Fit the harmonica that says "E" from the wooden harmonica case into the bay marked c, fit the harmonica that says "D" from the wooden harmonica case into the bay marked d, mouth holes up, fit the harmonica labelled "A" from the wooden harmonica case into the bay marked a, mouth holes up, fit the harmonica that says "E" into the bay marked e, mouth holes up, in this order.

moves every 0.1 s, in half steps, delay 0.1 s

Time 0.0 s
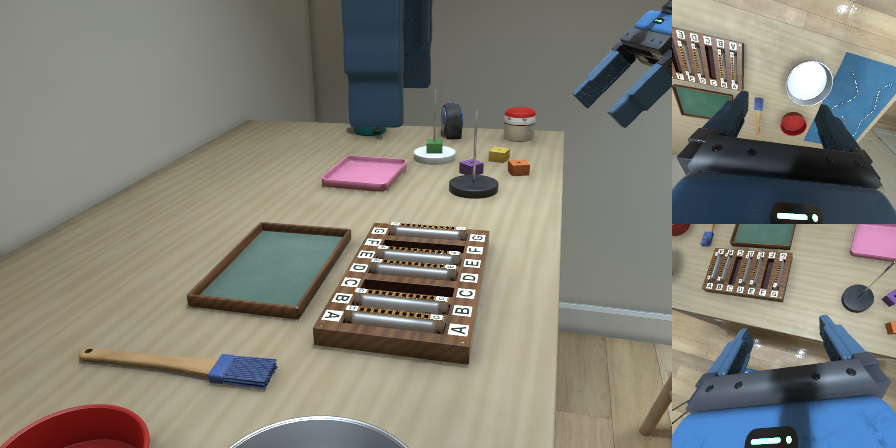C523 R581550444432573497495500600094e678507389 L508522345500600500472500404094e580489319

hold
R500504500 L500504500
R500514500e500516500 L500514500e500516500
R500528500e500532500 L500528500e500532500
R500542500e500540500 L500540500e500540500
R500550500e500540500 L500550500e502542499
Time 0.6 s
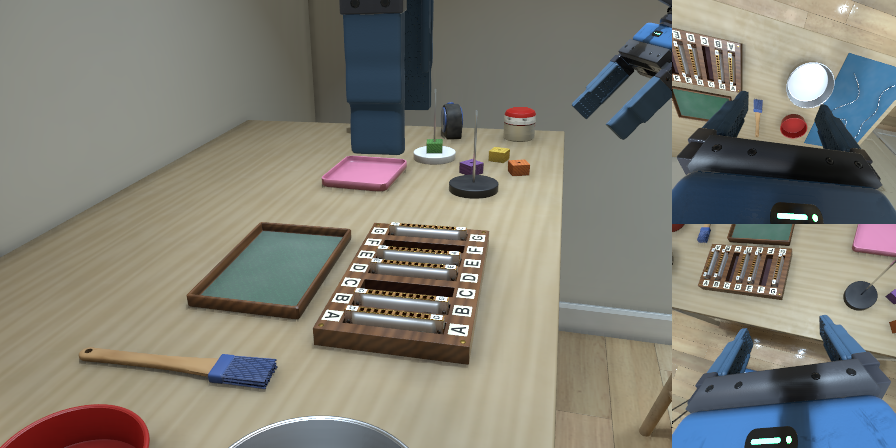C523 R581555444432573497495500600094e678511390 L508527345500600500472500404094e580493319

R500548500e500540500 L500550500e502542499
R500540500e500540500 L500540500e500540500
R502538499e500540500 L500536500e500540500
R502540499e500540500 L502540499e500542500
R500538500e500540500 L502538499e500540500
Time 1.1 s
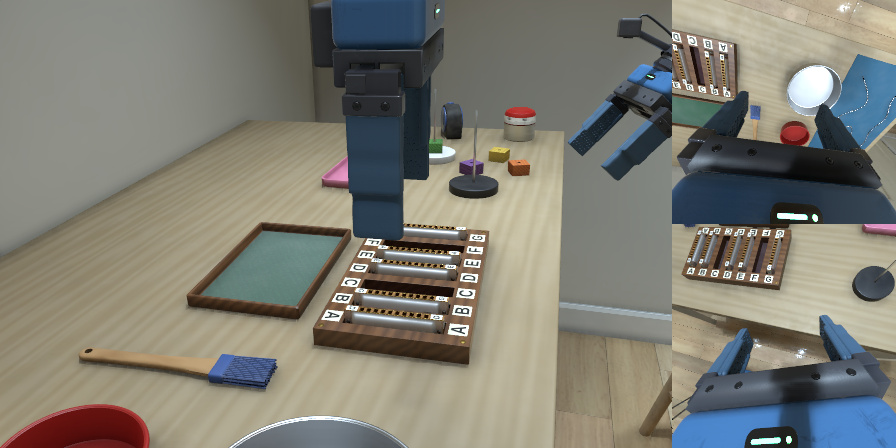C523 R581567444432573497495500600094e678522389 L508539345500600500472500404094e580504319

R500536500e500540500 L500538500e500540500
R500538500e500540500 L500540500e500540500
R500540500e500540500 L500538500e500540500
R500532500e500540500 L500532500e498538501
R500518500e500532500 L500518500e496528502
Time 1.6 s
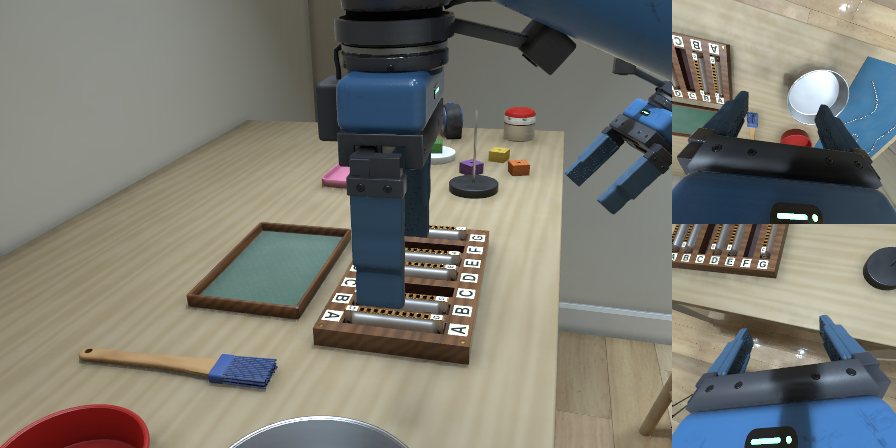C523 R581579444432573497495500600094e678533389 L508551345500600500472500404094e580515319

hold
hold
hold
hold
hold
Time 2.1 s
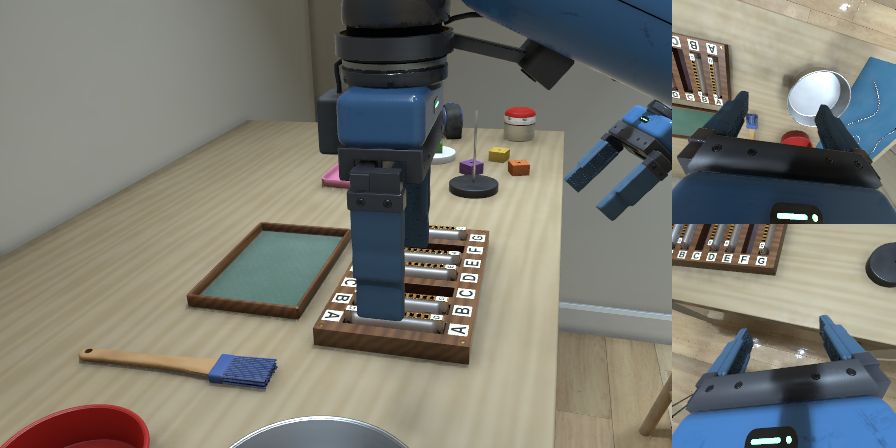C523 R581580444432573497495500600094e678537389 L508552345500600500472500404094e580519319

L504504525500524504460
L508506553501550511460
L510508568501570515460
L511510574499584519460
L510512572496588523460
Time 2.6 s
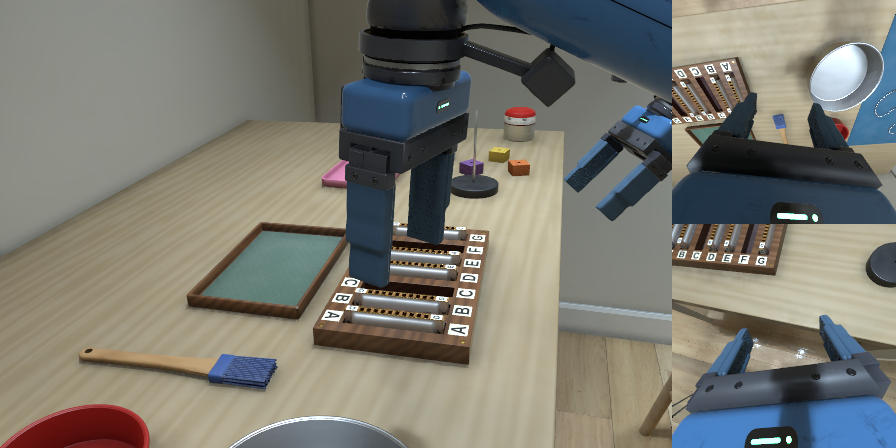C523 R581580444432573497495500600094e678537389 L510554356491600502435496424066e583520322

L509512566492588523468
L509512561487590523500
L506510561487590526500
L508510560484588525500
L509512559480586527500
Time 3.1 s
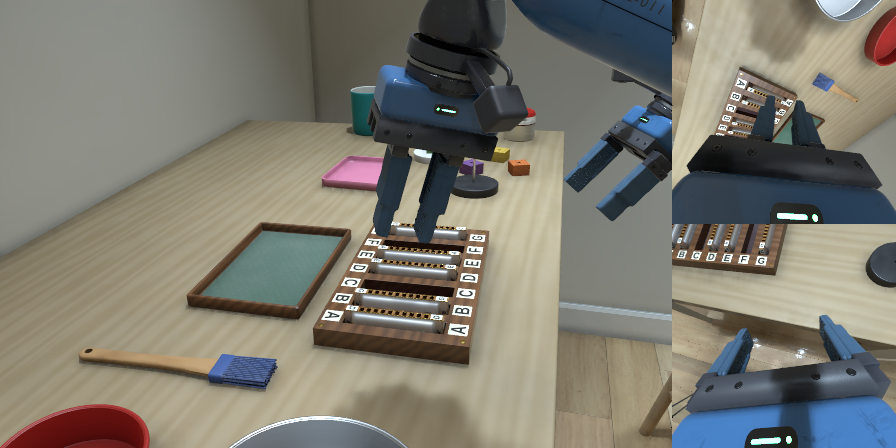C523 R581580444432573497495500600094e678537389 L512557375473596508404473501026e591524328

L507512558477586529500
L508514557472586529500
L508516557470584528500
L507518558468582529500
L508520560464580531500
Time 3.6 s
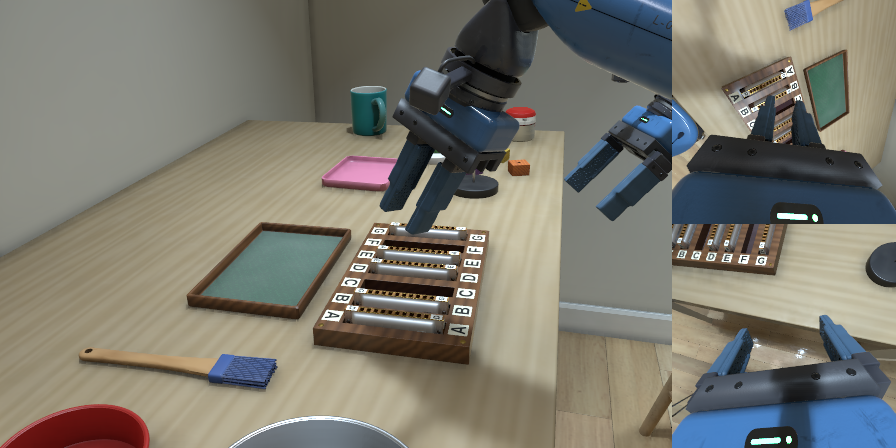C523 R581580444432573497495500600094e678537389 L514561391457589513446463576026e597526331

L509524563461578533500
L509532566459576534500
L509540566460572531500
L510550556470552523500
L507554542481530515500
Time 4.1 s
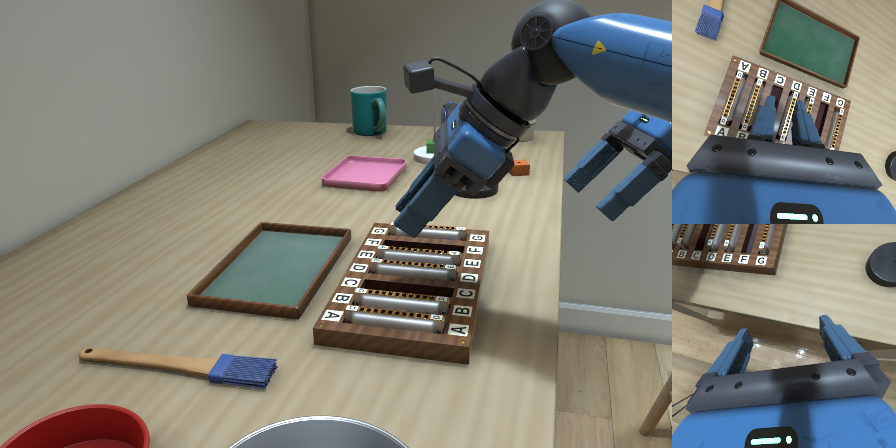C523 R581580444432573497495500600094e678537389 L517570409442580517520493598026e602525337

L504546525490514508500
L502530508
L501518502
hold
hold
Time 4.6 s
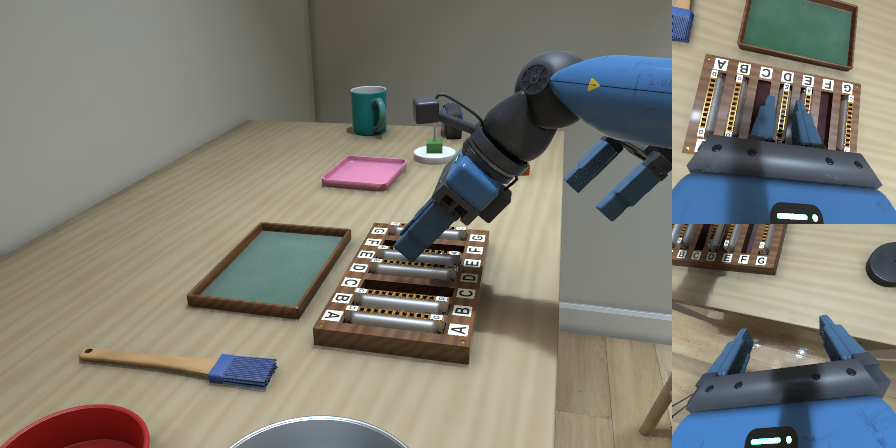C523 R581580444432573497495500600094e678537389 L517580414440578518529500596026e602523341

L501500497
hold
L500500500
L500502500
L499510503
L499518503
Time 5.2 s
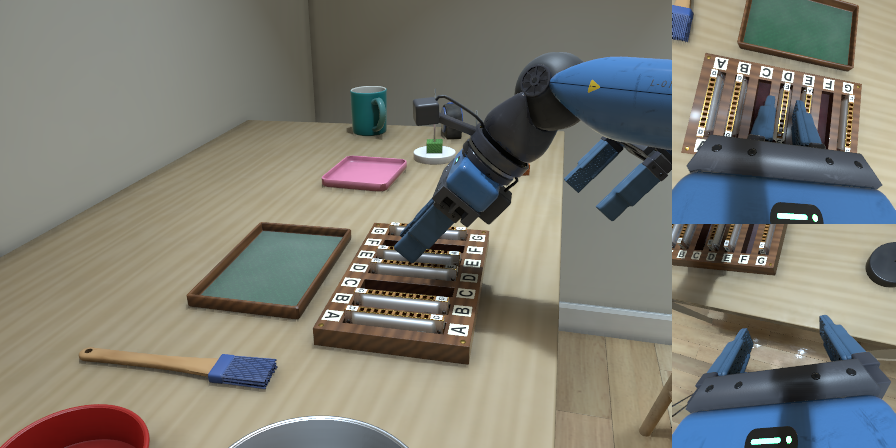C523 R581580444432573497495500600094e678537389 L517580413440578518529500596026e602523341

L499522503
L500522500
L500514500
L500508500
hold
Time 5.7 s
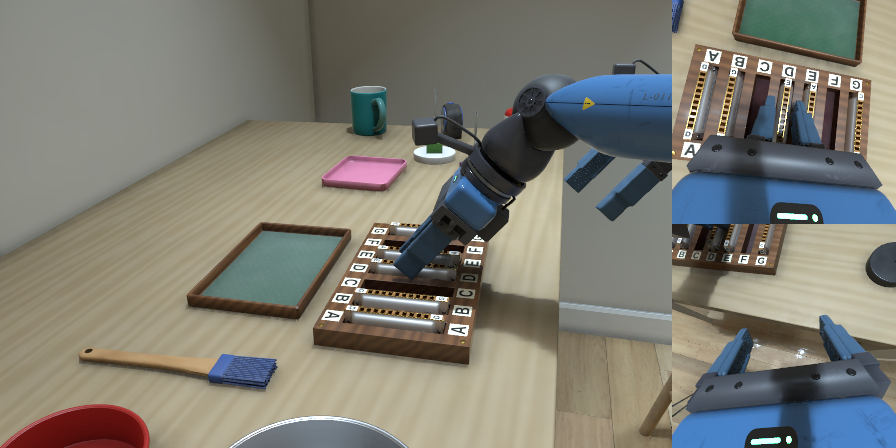C523 R581580444432573497495500600094e678537389 L517586414440578518529500596026e601522342

hold
hold
L500500500500500500474
hold
hold
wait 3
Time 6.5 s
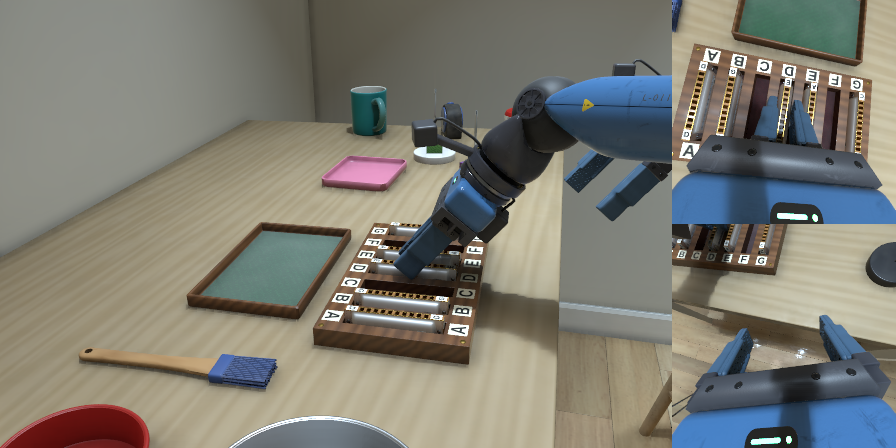C523 R581580444432573497495500600094e678537389 L517586414440578518529500596019e601522342

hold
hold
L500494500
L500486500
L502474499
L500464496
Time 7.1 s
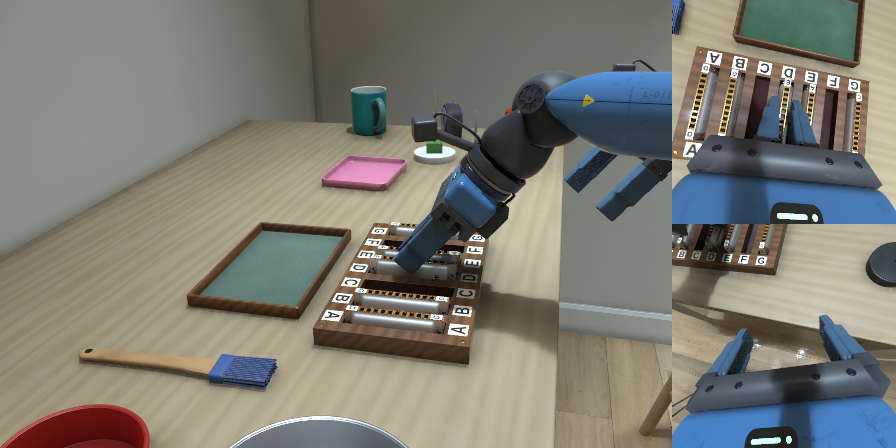C523 R581580444432573497495500600094e678537389 L517584414440578518529500596018e601522342

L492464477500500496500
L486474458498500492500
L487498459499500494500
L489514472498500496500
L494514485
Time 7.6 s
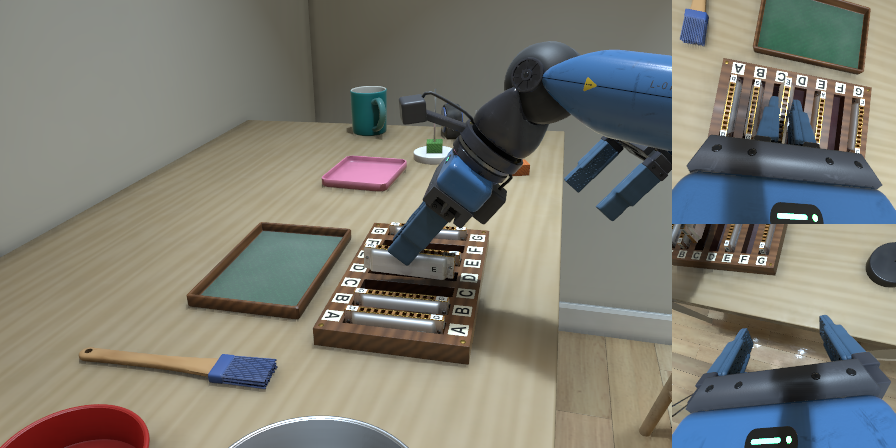C523 R581580444432573497495500600094e678537389 L515579406443580517529499596018e601525337

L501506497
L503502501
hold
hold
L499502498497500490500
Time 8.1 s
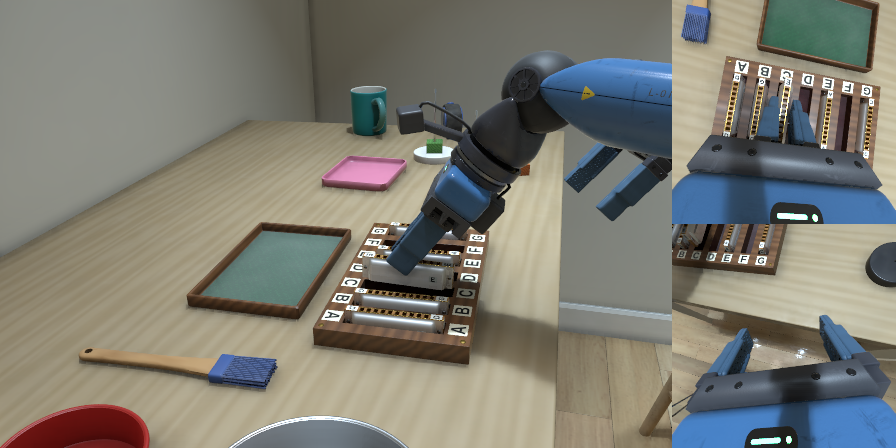C523 R581580444432573497495500600094e678537389 L514580405443581517529500596018e601525336

L498504501495500482500
L498504501497500486500
L500508500
L500510500
L498510501
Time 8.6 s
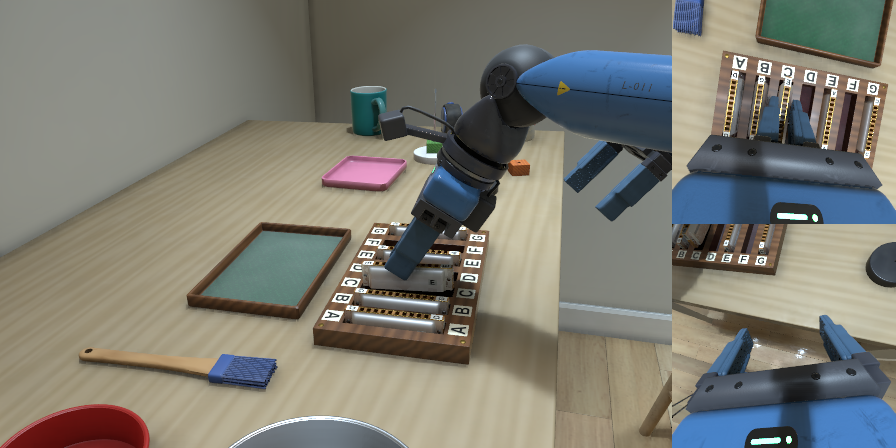C523 R581580444432573497495500600094e678537389 L514582405451586515529500596018e597522339

L500512500502500504500
L502516499502500508500
L502514499502502508500
L502508499503500505500
L502504499
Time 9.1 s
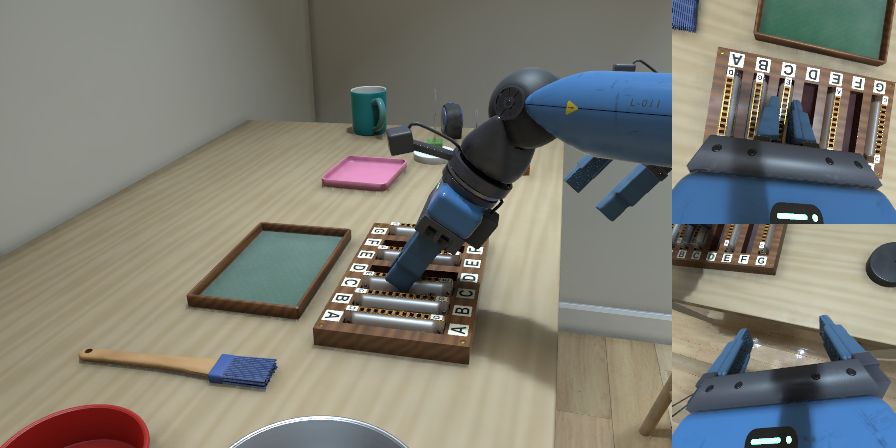C523 R581580444432573497495500600094e678537389 L514586405447583516529500596018e598523338

hold
hold
L500502500500500500510
L500502500500500500509
hold
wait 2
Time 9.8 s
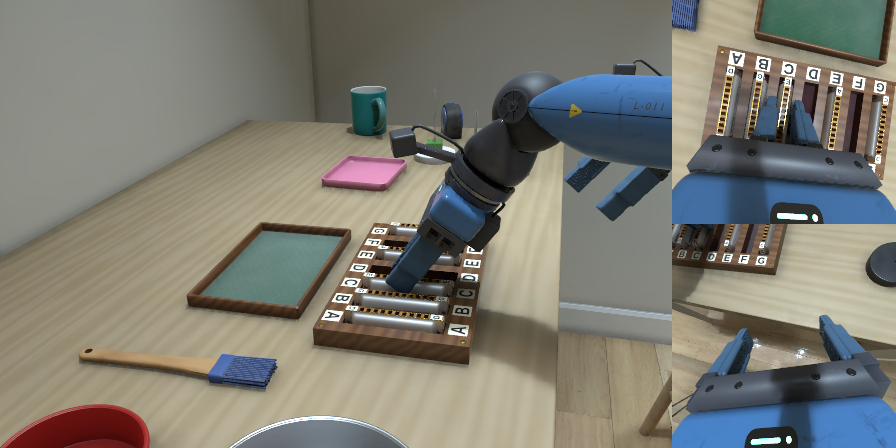C523 R581580444432573497495500600094e678537389 L514586406447583516529500596027e599523338

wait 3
L499492498
L499484498
L498474501
L498468496
L493466474500500504500
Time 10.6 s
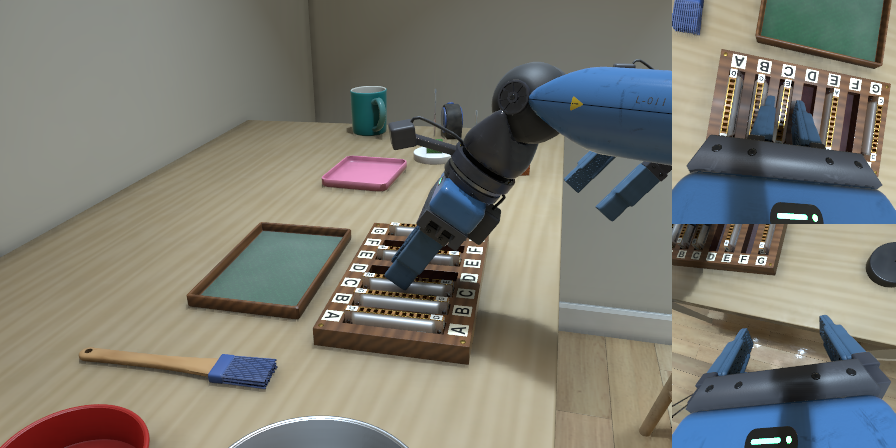C523 R581580444432573497495500600094e678537389 L514583405447583516529500596027e599524337

L486474449502500508500
L481488433502500508500
L479498429503500510500
L483508448502500508500
L490514469500500504500
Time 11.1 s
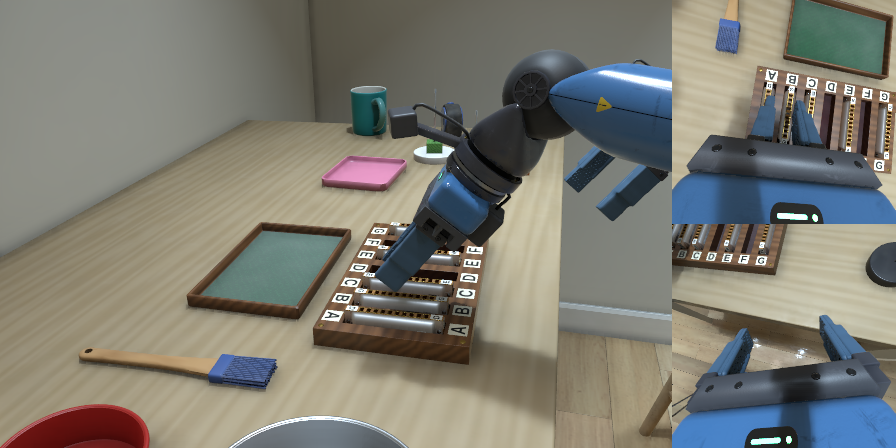C523 R581580444432573497495500600094e678537389 L511578394442580518529500596027e604530327

L495512487
L501508497
hold
hold
hold
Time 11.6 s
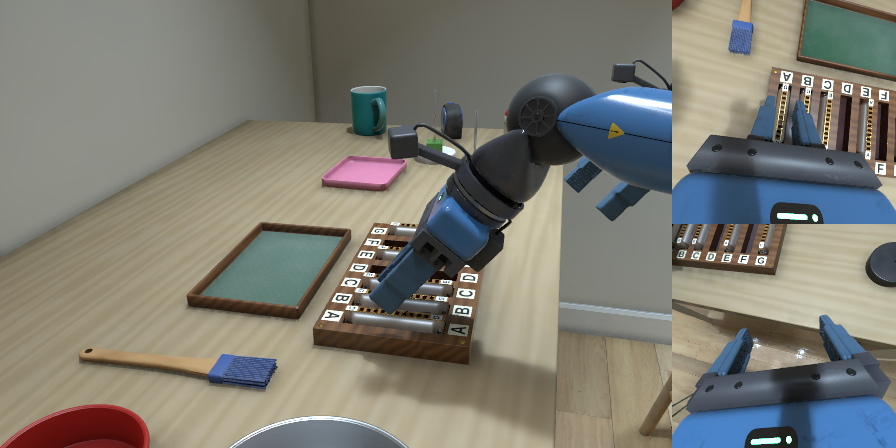C523 R581580444432573497495500600094e678537389 L509580388440578518529500596027e605531325

L500508500
L500518500
L500520500
L500520500
L500514500
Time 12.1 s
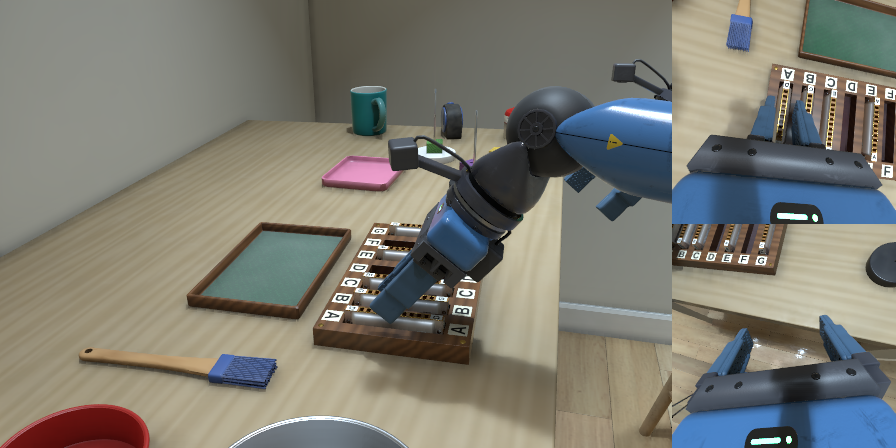C523 R581580444432573497495500600094e678537389 L509584387440578518529500596027e605531325

L500508500
hold
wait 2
L500500500500500500474
hold
hold
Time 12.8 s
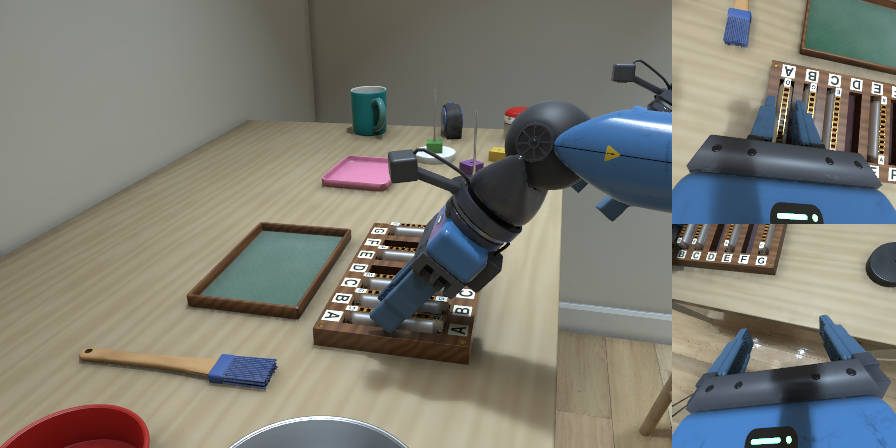C523 R581580444432573497495500600094e678537389 L509586388440578518529500596027e604531325

hold
hold
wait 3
L502494499
L502486499
L500474500
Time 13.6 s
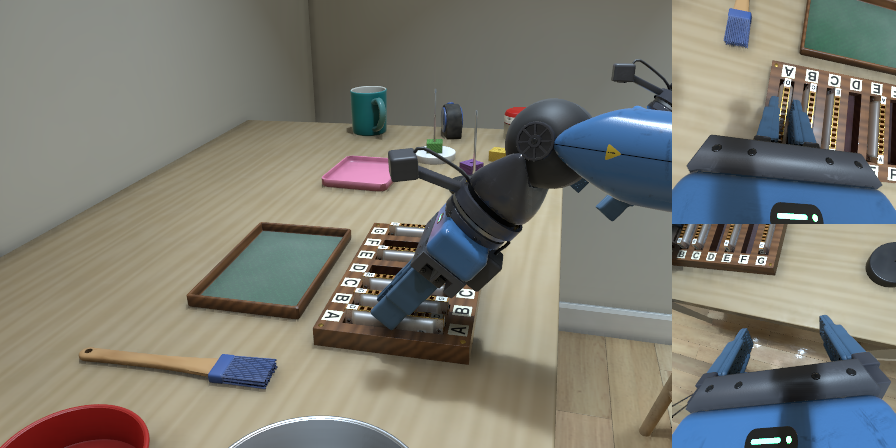C523 R581580444432573497495500600094e678537389 L509585387440578518529500596018e604531325

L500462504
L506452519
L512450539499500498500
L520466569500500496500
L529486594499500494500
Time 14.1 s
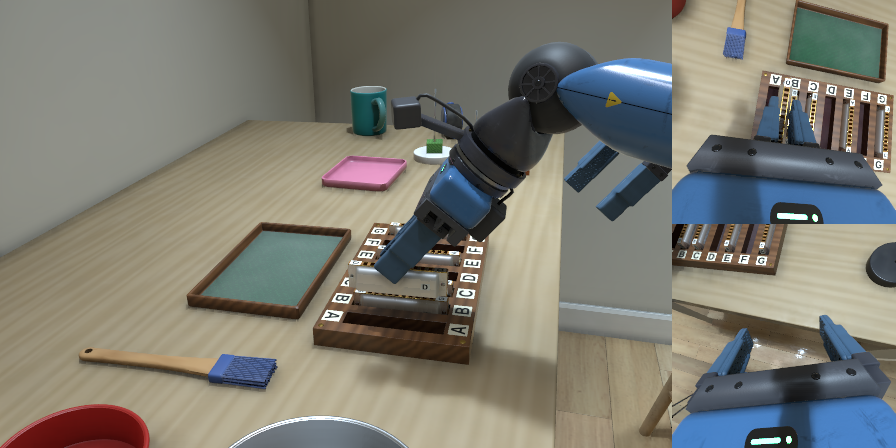C523 R581580444432573497495500600094e678537389 L511574394441578518529500596018e604530327

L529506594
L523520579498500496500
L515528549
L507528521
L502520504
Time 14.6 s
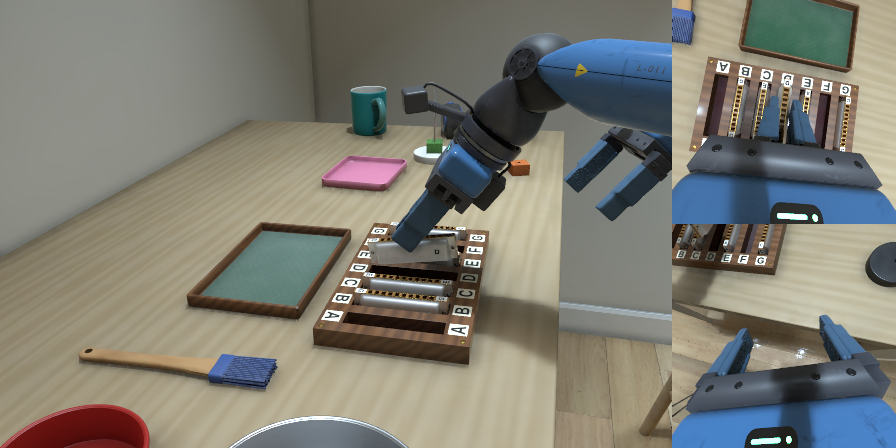C523 R581580444432573497495500600094e678537389 L517578414443581517529501596018e600522342

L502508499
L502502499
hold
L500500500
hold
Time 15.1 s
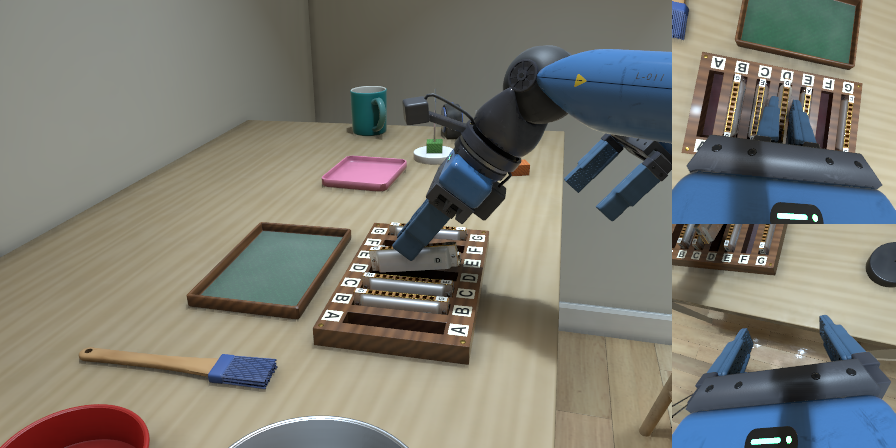C523 R581580444432573497495500600094e678537389 L517580414443581517529500596018e600521342

L500500500501500502500
L502500499504500511500
L502500499506500519500
L502500499506500515500
L502504499
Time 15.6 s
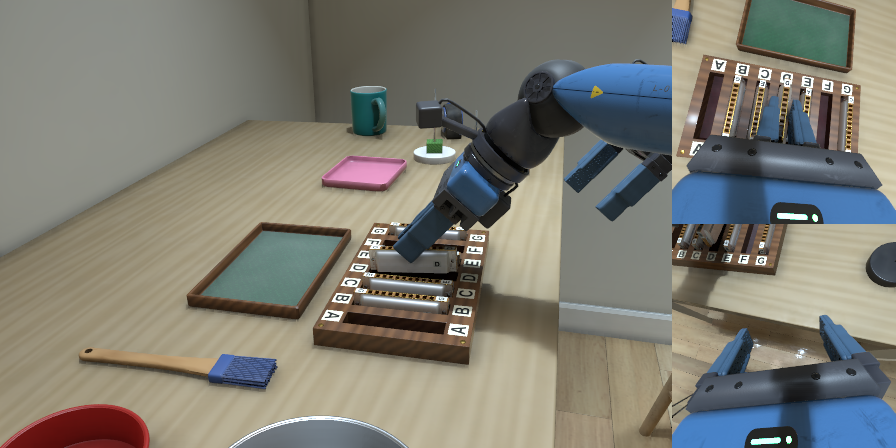C523 R581580444432573497495500600094e678537389 L517581414436575519529500596018e602523341

L498510501
L496512502
L497514499500500504500
L502516499501500506500
L504512498501500506500
